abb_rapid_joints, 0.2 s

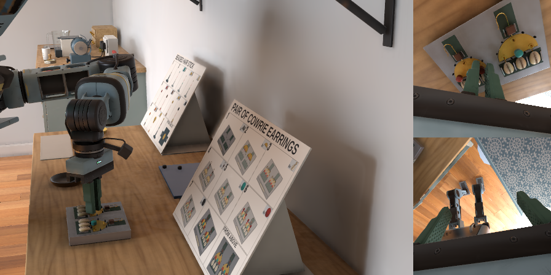R joints 149 52 -76 135 -50 102 -90, 290 -198 252, 0 0 -100, 0 -100 0, 110. L joints 126 30 -99 117 -87 83 -105, 421 91 43, 0 0 -100, -19 -98 0, 11. Torso joints 378. Base. Camera 982 -1059 530, -24 94 -26, 97 25 -2
T_ROB_R: MoveAbsJ [149.1,51.7,-76.2,134.6,-49.7,101.6,-90.5], vmax, fine, tool0;
T_ROB_R: g_MoveTo 110.0;
T_ROB_L: MoveAbsJ [126.0,30.0,-99.0,116.9,-87.3,82.6,-104.7], vmax, fine, tool0;
T_ROB_L: g_MoveTo 10.6;
Set_torso [378.0];
Set_base [0.0,0.0,0.0];

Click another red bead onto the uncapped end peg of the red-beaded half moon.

T_ROB_L: MoveAbsJ [125.5,30.2,-99.3,117.0,-88.1,82.2,-104.7], vmax, fine, tool0;
T_ROB_L: g_MoveTo 0.0;
